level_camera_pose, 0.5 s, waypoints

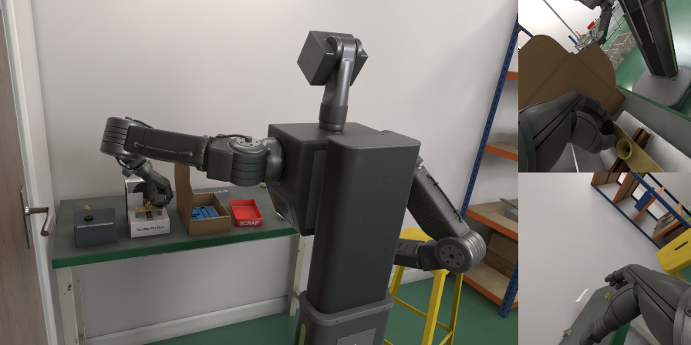R 334 564 1223, -64 -5 76, 76 -4 64, 81, tips 13 -10 103, 18 89 104, 3 90 105, -11 90 102, -24 88 86. L -290 555 1156, 0 100 0, -99 0 -13, 17, tips 11 -25 104, 20 -55 105, 5 -54 104, -8 -34 54, -18 -33 49. Base. Camera 653, 3 34 94, 100 -8 0
R583641556436495576576496564081t500500500i500500500m500500500r500500500l500500500 L428639539500600500401500487017t500500500i500500500m500500500r500500500l500500500 B500500500

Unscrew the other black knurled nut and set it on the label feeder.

R583641556436494576576496564081 L428639539500600499465499406001t505472489i498514496m499513495r500500497l501500496
